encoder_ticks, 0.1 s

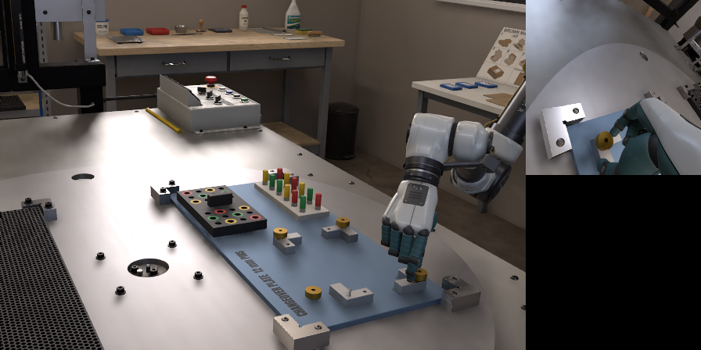R joints 16 21 108 23 -85 1, 505 -311 43, 0 0 -100, 99 12 0, 20, tips 15 22 124, 15 71 125, 6 44 74, -10 40 66, -21 39 60. Torso joints 406. Base. Camera 1471 -51 533, -82 -47 -33, -51 86 4
2230,2283,3279,2313,1079,2054,20,15,22,124,15,71,125,6,44,74,-10,40,66,-21,39,60,406,0,0,2048

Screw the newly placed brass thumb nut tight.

2238,2254,3278,2286,1070,2045,20,15,22,124,15,71,125,6,44,74,-10,41,65,-21,39,59,406,0,0,2048
